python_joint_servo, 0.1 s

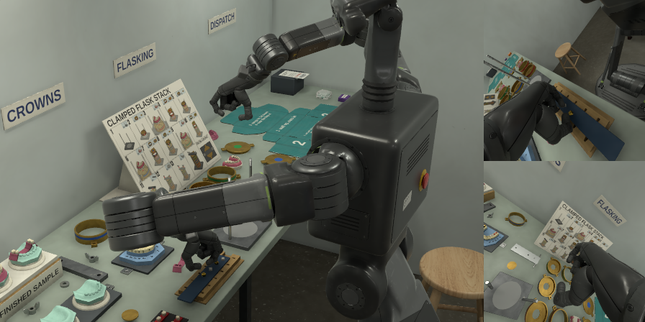R joints 127 53 -118 121 -105 66 -110, 454 -209 301, 0 0 -100, 100 0 0, 28, tips 16 17 107, 16 77 108, 6 43 74, -10 40 66, -21 39 60. L joints 81 40 -111 101 116 -45 -69, 354 90 42, 0 0 -100, 36 93 0, 5, tips 18 -32 106, 18 -62 108, 6 -43 74, -10 -40 66, -21 -39 59. Torso joints 383. Base. Camera -383 1159 944, 46 -78 -43, -86 -51 0
right.servo_j([2.220, 0.932, -2.063, 2.105, -1.834, 1.153, -1.912])
right.gripper.move(0.028)
right.move_thumb(0.016, 0.017, 0.107)
right.move_index(0.016, 0.077, 0.108)
right.move_middle(0.006, 0.043, 0.074)
right.move_ring(-0.010, 0.040, 0.066)
right.move_little(-0.021, 0.039, 0.060)
left.servo_j([1.422, 0.702, -1.938, 1.758, 2.018, -0.783, -1.208])
left.gripper.move(0.005)
left.move_thumb(0.018, -0.032, 0.106)
left.move_index(0.018, -0.062, 0.108)
left.move_middle(0.006, -0.043, 0.074)
left.move_ring(-0.010, -0.040, 0.066)
left.move_little(-0.021, -0.039, 0.059)
torso.move(0.383)
base.move(0.000, 0.000, 0.000)

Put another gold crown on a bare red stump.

right.move_middle(0.006, 0.044, 0.074)
right.move_ring(-0.010, 0.041, 0.065)
left.servo_j([1.410, 0.701, -1.942, 1.753, 2.009, -0.768, -1.201])
